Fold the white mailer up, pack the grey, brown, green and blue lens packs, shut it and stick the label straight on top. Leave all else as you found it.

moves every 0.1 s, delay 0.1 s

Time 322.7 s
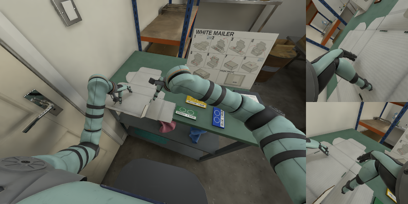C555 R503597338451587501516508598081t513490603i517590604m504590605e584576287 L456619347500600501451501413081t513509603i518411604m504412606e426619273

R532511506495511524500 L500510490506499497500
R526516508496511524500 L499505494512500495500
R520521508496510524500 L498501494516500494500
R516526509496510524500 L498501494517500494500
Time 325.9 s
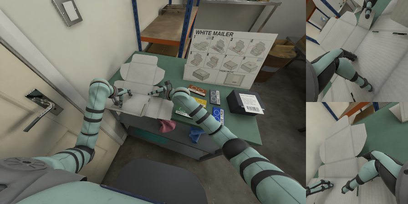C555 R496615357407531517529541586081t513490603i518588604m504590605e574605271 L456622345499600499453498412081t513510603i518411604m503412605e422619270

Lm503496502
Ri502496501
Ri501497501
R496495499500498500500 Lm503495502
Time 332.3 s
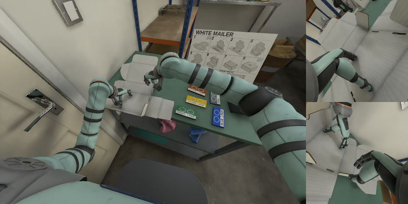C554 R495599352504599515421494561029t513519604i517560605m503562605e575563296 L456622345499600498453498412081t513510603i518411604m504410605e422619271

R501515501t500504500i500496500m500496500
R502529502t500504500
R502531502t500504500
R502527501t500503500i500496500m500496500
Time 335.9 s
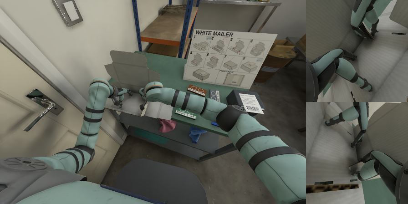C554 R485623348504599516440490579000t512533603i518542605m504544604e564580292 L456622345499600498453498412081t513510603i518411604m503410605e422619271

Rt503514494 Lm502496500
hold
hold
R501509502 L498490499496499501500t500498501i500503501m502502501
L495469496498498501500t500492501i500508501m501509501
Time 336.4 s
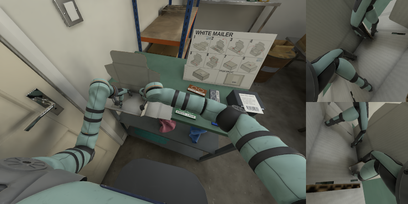C554 R484623348503599516440489579000t511533602i517543604m503545604e564580292 L456622344499600498453497412081t513510603i518411604m503408605e422619271

R501509502 L490457494501496500500t500488501i500511501m500515500
L484458491502494499500t500488501i500512500e483487514
L472473489502492499500i500511500m499511500e481492499
L460490487502489499500t500493500i500511500m499512500e480499482
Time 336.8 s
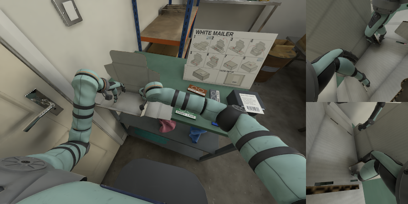C555 R484623347504599516440490579000t511533602i517542604m503544604e564580291 L450605340500600501460501408064t513499605i518424605m504422605e416615276

L454499486502487499500t500497499i500505500m500511500e483504473
L453504487501486500500t500499498i500505500m500505500e487505470
L454506487501486500500t500494499i500503500m500503500e491505470
L457507487502487500500t500498500i500504500m500502500e497507471
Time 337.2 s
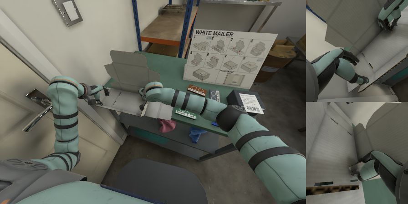C554 R484623347504599516440490579000t511533602i517542604m503544604e564580291 L430606334501600504479504402049t513494605i518432605m503432606e409616265

L470516493504491500500t501484498i500512498m500508498
L485525500506495500500t500497500i500501500m500501500
L495529503506498500500t500492499i500503499m500502499
L500526506506499501500t499503501i500494501m500497501
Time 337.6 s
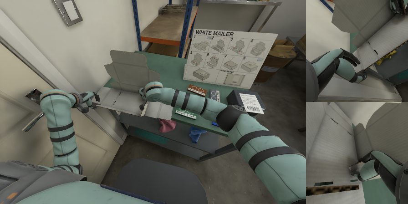C555 R484623347504599516440490579000t511533602i517542604m503544604e564580291 L419614332502599511491511401034t513484604i518439605m503437605e414621253

L505512512505500501500
L508497517503500500500t500503500
L509490520502500500500e506499521
L511488521502500500500
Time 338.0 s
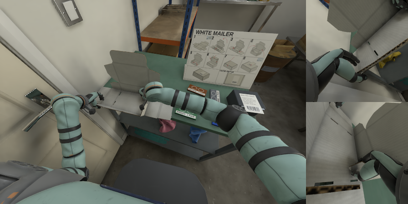C555 R484623347504599516440490579000t511533602i517542604m503544604e564580291 L422617338501598517491517402039t513487605i518435606m503435605e420624250

L513489519
L516491516
L519493514
L521494511
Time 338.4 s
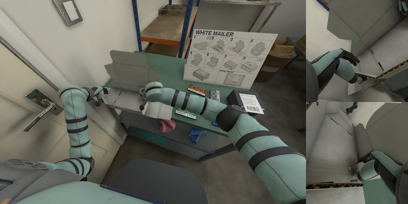C555 R484623347504599516440490579000t511533602i517542604m503544604e564580291 L428613346501598519491519402040t512488604i518435606m503435605e423623260

L523496506498500500500
L524498502497500500500
L523499498495500500500e509499508
L522501493493500501500e503499506
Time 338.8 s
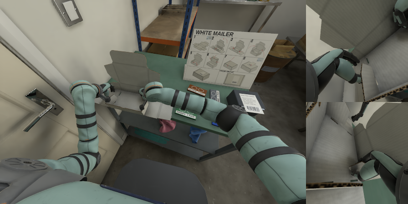C555 R484623347504599516440490579000t511533602i517542604m503544604e564580291 L438612347502599516491516402040t512487604i518435606m503435605e428623265

L519504488492500501500e505500503
L515505484492500501500e504501500
L510507482491500501500e499501497
L506508482491500500500e502502496
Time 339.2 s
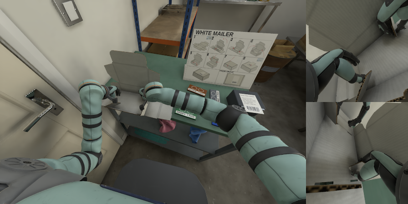C555 R484623347504599516440490579000t511533602i517542604m503544604e564580291 L446614341500600504490504401039t512486604i518434606m503435605e430622267

L503505489494500500500t502501501e504502497
L500498498498500500500e500500502
L498480506502500500500e491493517
L495464513504500499500t500501500e492487531
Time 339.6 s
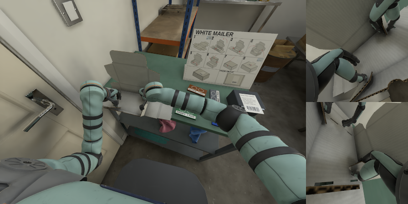C555 R484623347504599516440490579000t511533602i517542604m503544604e564580291 L447614337500600498491498400039t514486605i518435606m503435605e430623266

L487463520504499498500
L478470524504498497500t499501500
L469482527502497496500
L462493529501497495500
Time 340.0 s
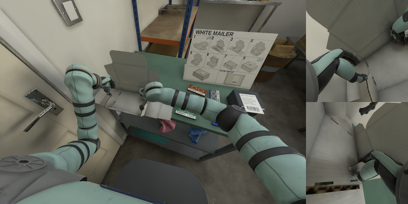C555 R484623347504599516440490579000t511533602i517542604m503544604e564580291 L440600346503600504492504400040t514487605i518434606m503435605e426617279

L461499531501497495500
L465502530501497495500e491491509
L479502518
L493501506501498500500
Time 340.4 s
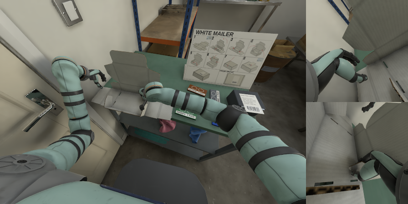C555 R484623347504599516440490579000t511533602i517542604m503544604e564580291 L425600359511599504497504400040t513488605i518434606m503435605e420611285

hold
hold
hold
hold
L500500501
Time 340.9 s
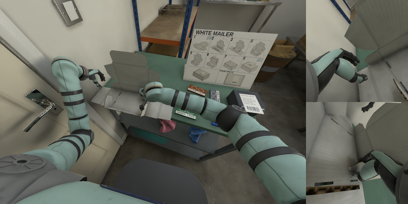C555 R484623347504599516440490579000t511533602i517542604m503544604e564580291 L424600359511599505498505400040t513488605i518434606m503435605e420611285

L500501502
hold
hold
hold
L500514515501500497500
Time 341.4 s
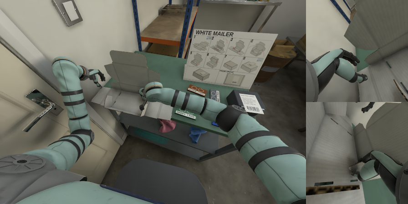C555 R484623347504599516440490579000t511533602i517542604m503544604e564580291 L424600360511599505498505400040t513488605i518434606m503435605e420611285

L501529528501500494500
L506531526501500494500
L512527519501500496500
L516518507501499498500
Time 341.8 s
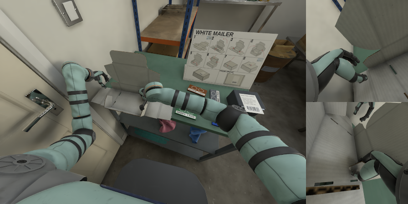C555 R484623347504599516440490579000t511533602i517542604m503544604e564580291 L425610368518598506498506400040t513488605i518434606m503435605e422612285

L517509496
L511504486501500501500
L503501479
L502500477500500502500e504510484
